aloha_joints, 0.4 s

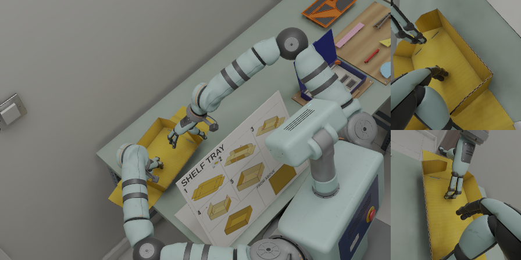R joints 136 46 -121 98 127 -37 31, 549 -23 921, -14 -6 -99, 72 68 -15, 81, tips 13 -13 101, 18 89 104, 3 90 105. L joints 89 52 -61 82 123 -97 -1, 584 146 874, -6 33 -94, -19 92 34, 81, tips 13 31 89, 18 -110 90, 4 -110 91. Torso joints 149. Base. Camera -54 661 2340, 36 -43 -83, -82 -57 -6
[1.548, 0.900, -1.060, 1.433, 2.150, -1.686, -0.021, 1.00, 0.013, 0.031, 0.089, 0.018, -0.110, 0.090, 0.004, -0.110, 0.091, 2.382, 0.801, -2.110, 1.704, 2.216, -0.639, 0.546, 1.00, 0.013, -0.013, 0.101, 0.018, 0.089, 0.104, 0.003, 0.090, 0.105, 0.149, 0.000, 0.000, 0.000]

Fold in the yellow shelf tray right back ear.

[1.556, 0.886, -1.084, 1.414, 2.146, -1.710, -0.008, 1.00, 0.013, 0.031, 0.089, 0.017, -0.110, 0.090, 0.003, -0.104, 0.096, 2.391, 0.746, -2.198, 1.766, 2.096, -0.457, 0.653, 0.83, 0.013, -0.004, 0.104, 0.017, 0.084, 0.105, 0.003, 0.087, 0.105, 0.148, 0.000, 0.000, 0.000]
